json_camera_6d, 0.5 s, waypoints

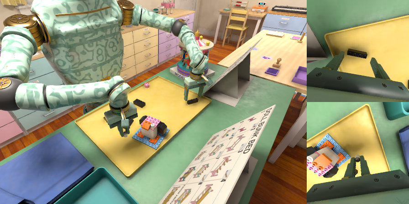R -117 122 672, 1 78 63, -84 35 -42, 15. L 220 -30 921, 1 79 62, -93 23 -29, 79. Base. Camera 598, -1 -78 -62
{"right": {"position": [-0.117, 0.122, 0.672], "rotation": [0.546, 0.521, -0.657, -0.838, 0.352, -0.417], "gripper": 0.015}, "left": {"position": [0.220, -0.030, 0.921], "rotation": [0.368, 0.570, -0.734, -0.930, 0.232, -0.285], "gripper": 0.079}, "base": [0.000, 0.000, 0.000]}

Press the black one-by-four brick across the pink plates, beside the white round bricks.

{"right": {"position": [-0.057, 0.064, 0.697], "rotation": [0.846, 0.323, -0.423, -0.533, 0.537, -0.655], "gripper": 0.000}, "left": {"position": [0.220, -0.030, 0.922], "rotation": [0.368, 0.570, -0.735, -0.930, 0.232, -0.286], "gripper": 0.079}, "base": [0.000, 0.000, 0.000]}
